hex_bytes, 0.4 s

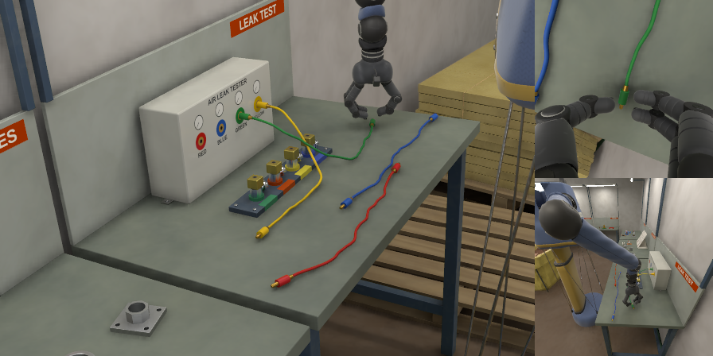R 246 816 2036, 0 99 12, -100 0 4, 25, tips 0 -24 158, 15 23 160, -15 23 160. Base. Camera 852, -3 44 90, 100 7 0

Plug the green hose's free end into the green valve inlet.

85E80496D80E8057ECE358008328008007CC8018007C3801800800800
